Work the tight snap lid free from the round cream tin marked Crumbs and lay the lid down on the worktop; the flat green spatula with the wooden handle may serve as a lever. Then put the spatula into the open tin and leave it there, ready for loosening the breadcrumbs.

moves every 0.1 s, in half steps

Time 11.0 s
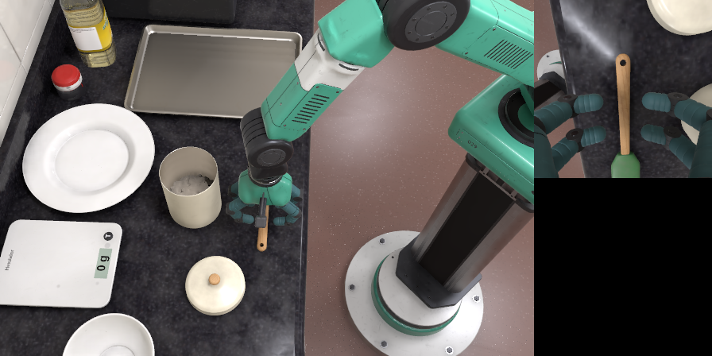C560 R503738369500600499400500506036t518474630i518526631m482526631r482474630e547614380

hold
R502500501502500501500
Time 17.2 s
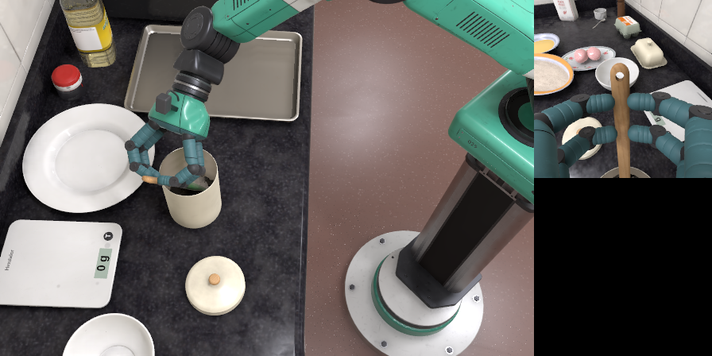C560 R459693359466550420408500539011t518485629i518512630m482512630r482486630e542618404

R506560514504500499500
R506542510
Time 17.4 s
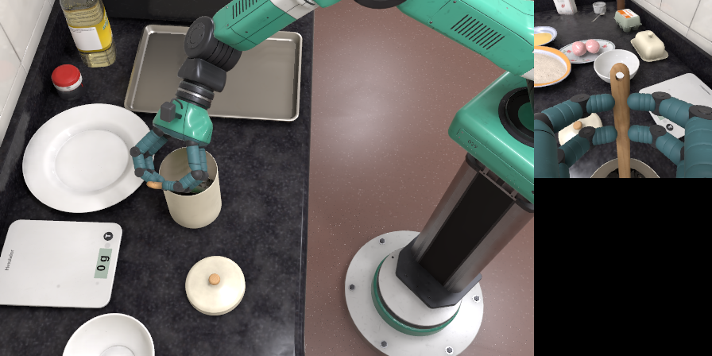C560 R460701361466551421408500539011t518485629i518512630m482512630r482486630e540621405

R503524505
hold
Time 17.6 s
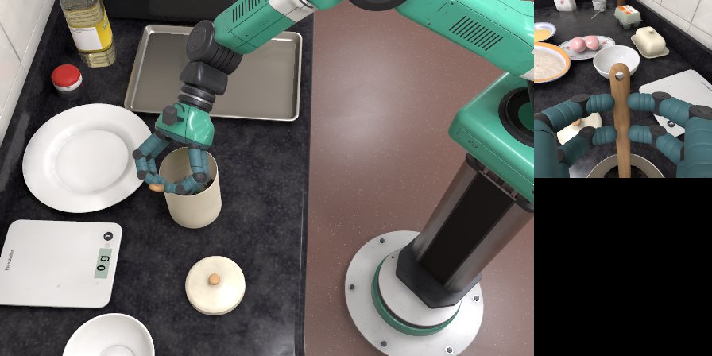C560 R460703361466551421408500539011t518485629i518512630m482512630r482486630e540622406

hold
hold
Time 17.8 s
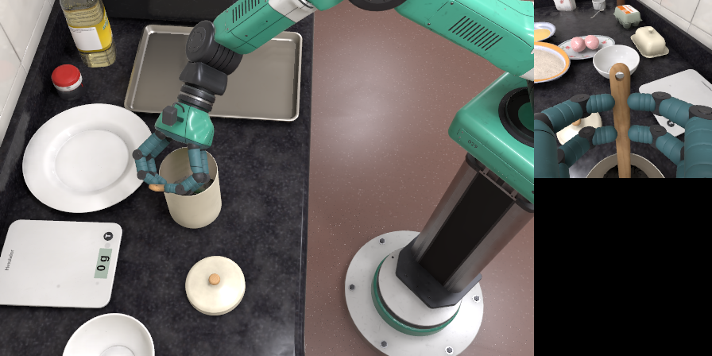C560 R460703361466552421408500539011t518485630i518512630m482512630r482486630e540622406

hold
hold
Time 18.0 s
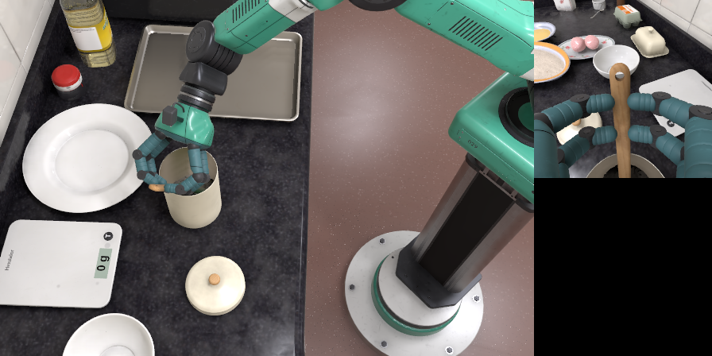C560 R460703361466552421408500539011t518485630i518512630m482512630r482486630e540622406

hold
Rt500507496i500488494m500487493r500515491
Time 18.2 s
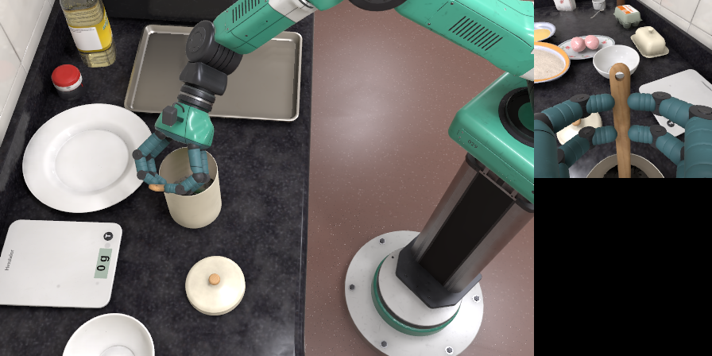C560 R460703361466552421408500539011t518485630i518512630m482512630r482486630e540622406

Rt500503498i500494497m500494497r500507496
Rt500499500i500501500m500500501r500500501
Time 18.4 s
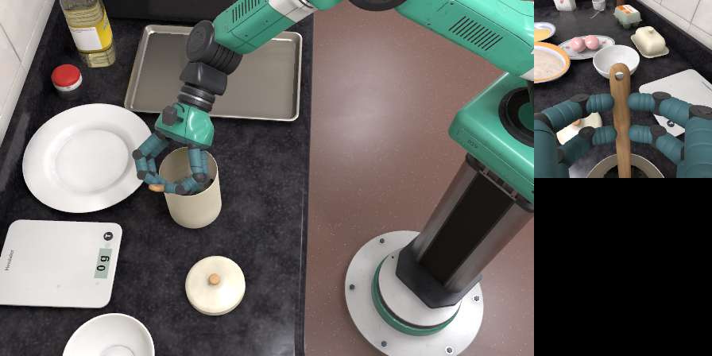C560 R460703361466552421408500539012t518485630i518512630m482513630r482486630e540622406

Rt500497500i500502500m500502500r500498500
Rt500496500i500504500m500504500r500496500
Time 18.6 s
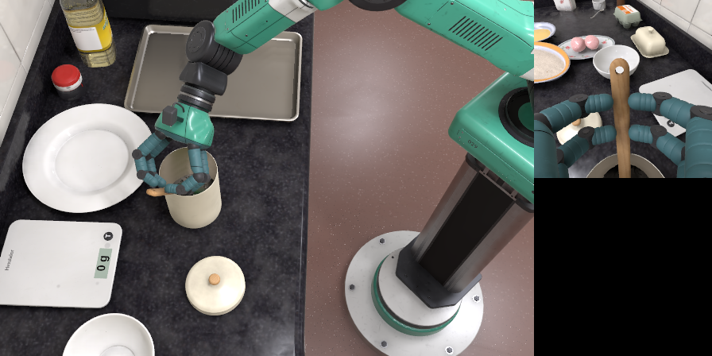C560 R460703361466552421408500539014t518483630i518513630m482513631r482485630e540622406

Rt500490500i500513500m500513499r500489499
Rm500512500r500490500
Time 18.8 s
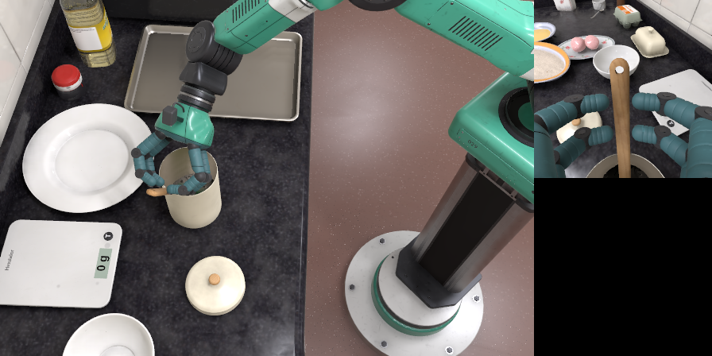C560 R460703361466552421408500539021t518480630i518517630m482517630r482482630e540622406

Rt500494500
Rt500498501
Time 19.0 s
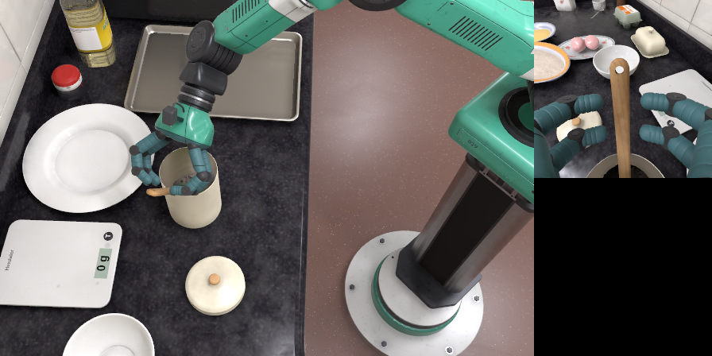C560 R460703361466552421408500539034t518475630i518524630m482524630r482475630e540622406

hold
hold
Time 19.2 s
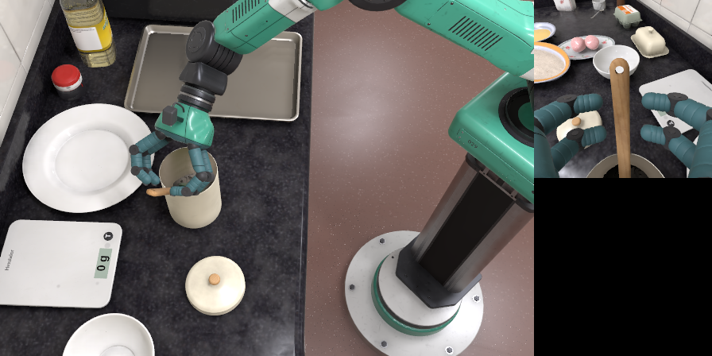C560 R460703361466552421408500539036t518474631i518526630m482526630r482475630e540622406

hold
Rt500499500i500501500m500501500r500498500
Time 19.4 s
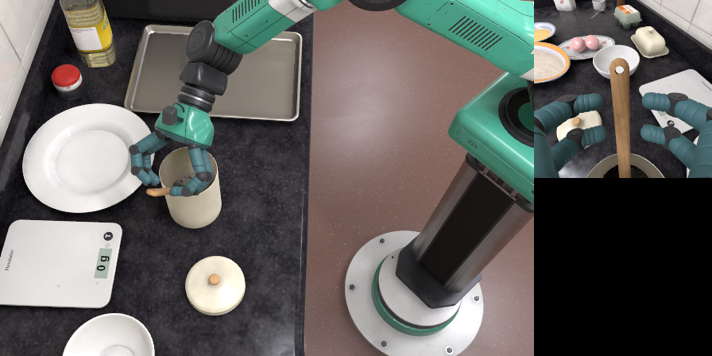C560 R460703361466552421408500539036t518474631i518526630m482526630r482475630e540622406

R510480524505500497500t500494501i500506501m500507501r500493501
R524456556516500494500t500499500i500501500m500502500r500498500
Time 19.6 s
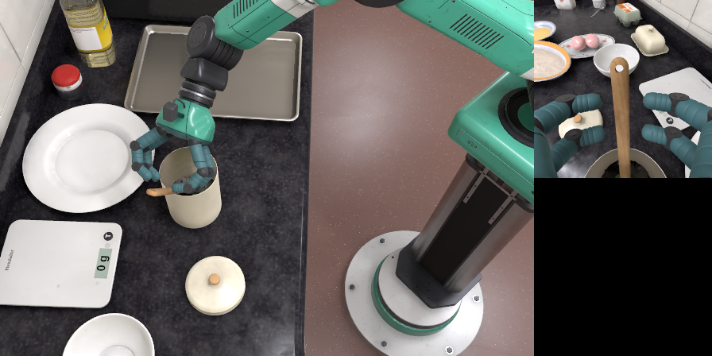C560 R461701364467554423408500539041t518471631i518528631m482528631r482471631e540621406

R535434578525500490500t500494503i500512510m500512510r500488510
R538428581531500486500t500491511i500516515m500515515r500485515
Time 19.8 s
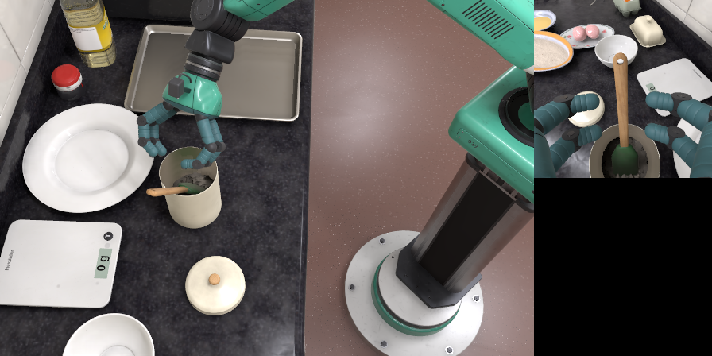C560 R465694373469562428408499540048t518469633i518533636m482533636r482466636e545614409

R535426578536500483500t500484515r500486514
R531424577538500483500i500509508m500508508r500492508
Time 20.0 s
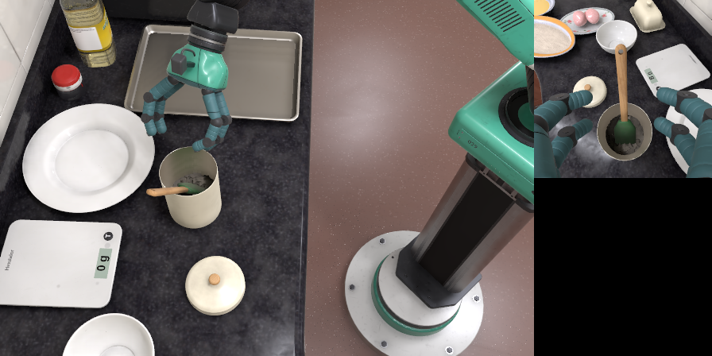C560 R469687381473572437408500540070t518459644i518544645m482544645r482456645e551607410

R524442556528500489500
R512474526t500495502m500501501
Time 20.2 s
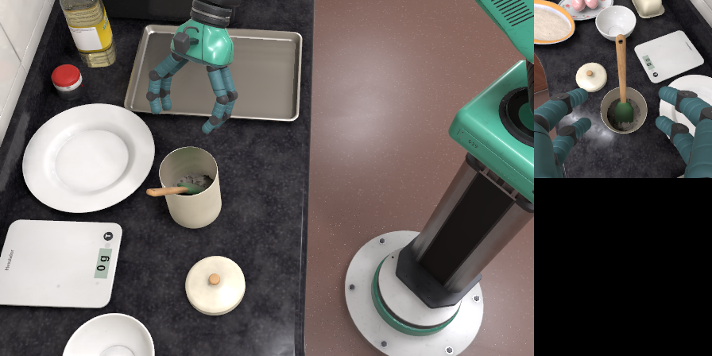C560 R471681387475578443408499540075t518455647i518546647m482545647r482454647e555603410

R501498504503500497500t500499500
Ri500499500
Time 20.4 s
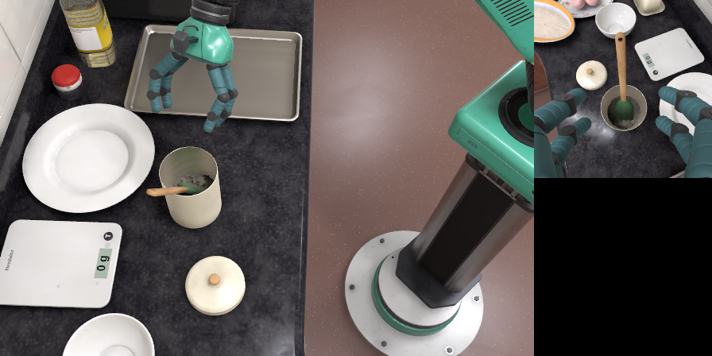C560 R471682387475579443408500540077t518453647i518546647m482545647r482455647e555603410

hold
hold
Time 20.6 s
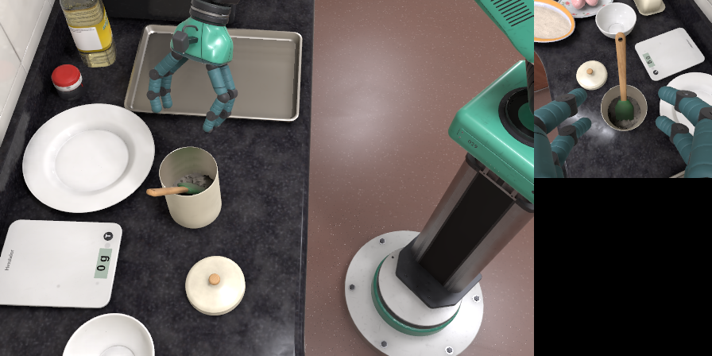C560 R471681387475579443408500540075t518454647i518546647m482545647r482455647e555603410

R500500500
hold
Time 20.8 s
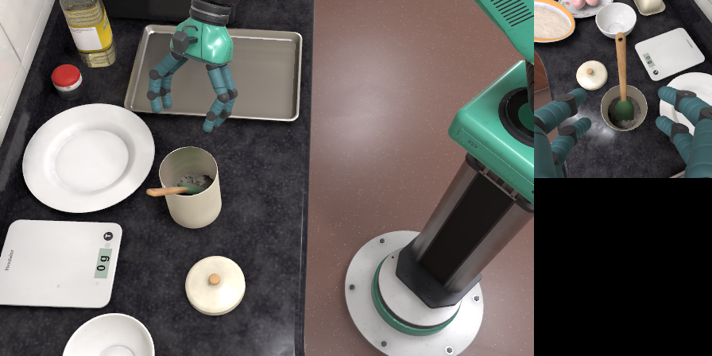C560 R471682387475579443408500540075t518454647i518546647m482546647r482455647e555603410

hold
hold
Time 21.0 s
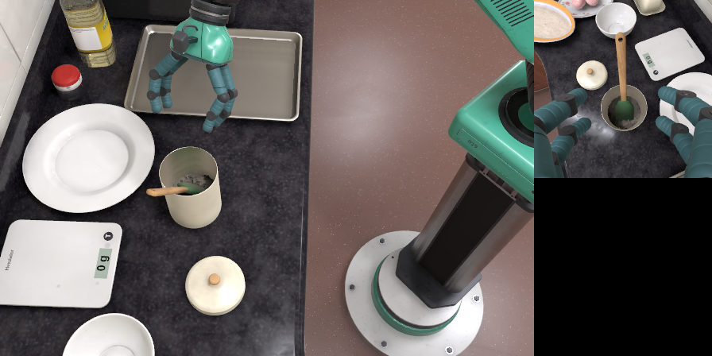C560 R471681387475579443408500540075t518454647i518546647m482546647r482455647e555603410

hold
hold
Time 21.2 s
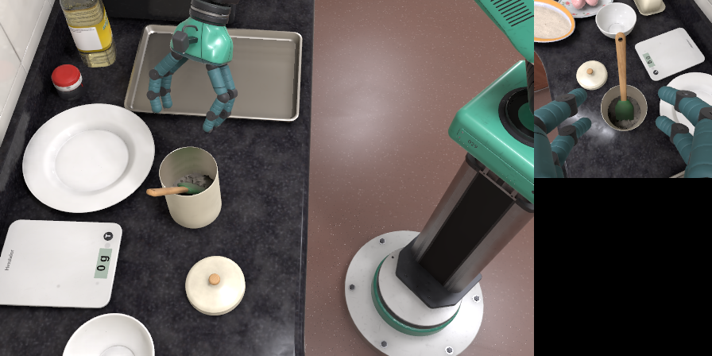C560 R471682387475579443408500540075t518454647i518546647m482546647r482455647e555603410

hold
hold
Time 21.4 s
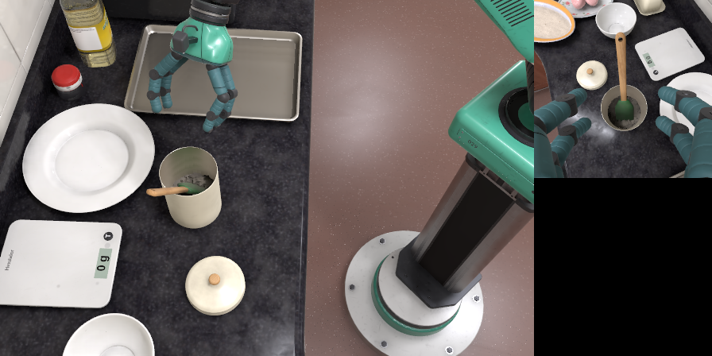C560 R471681387475579443408500540075t518454647i518546647m482546647r482455647e555603410

hold
hold
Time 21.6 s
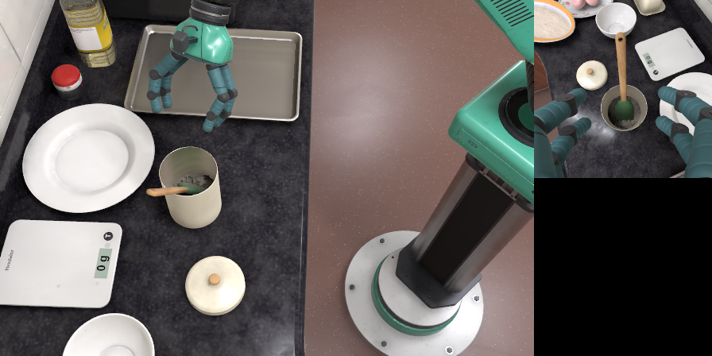C560 R471682387475579443408500540075t518454647i518546647m482546647r482455647e555603410

hold
hold
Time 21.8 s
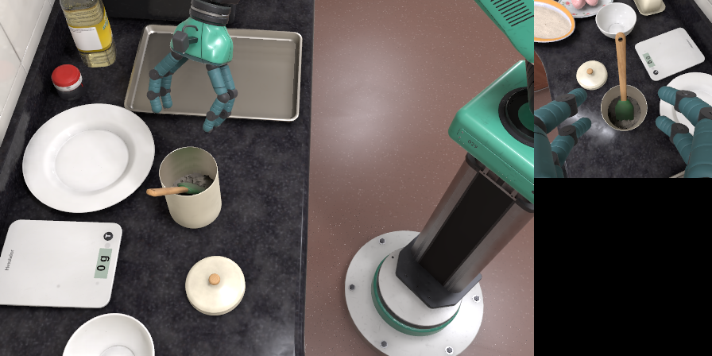C560 R471681387475579443408500540075t518454647i518546647m482546647r482455647e555603410

hold
hold
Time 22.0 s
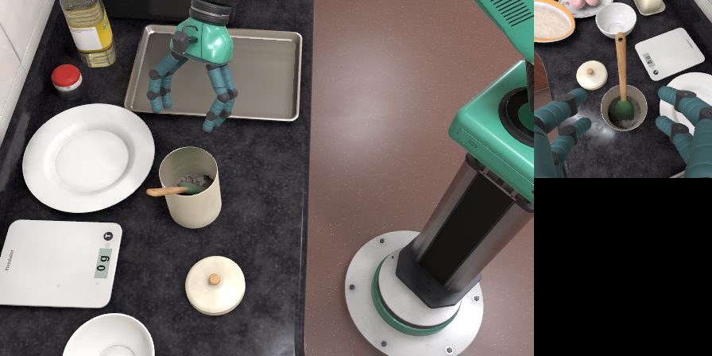C560 R471681387475579443408500540075t518454647i518546647m482546647r482455647e555603410

hold
hold
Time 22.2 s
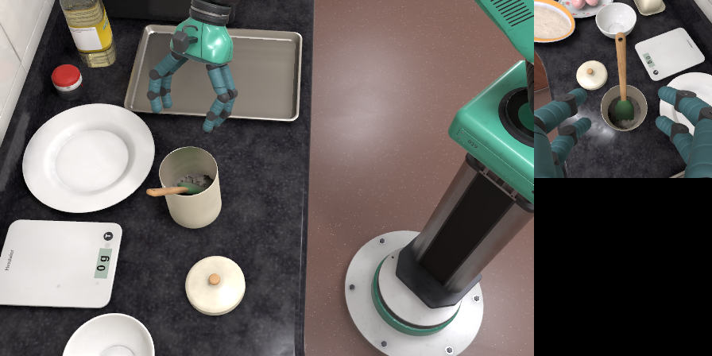C560 R471681387475579443408500540075t518454647i518546647m482546647r482455647e555603410

hold
hold
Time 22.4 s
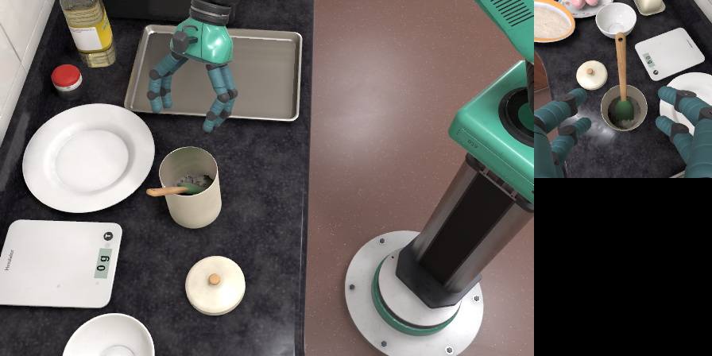C560 R471681387475579443408500540075t518454647i518546647m482546647r482455647e555603410

done
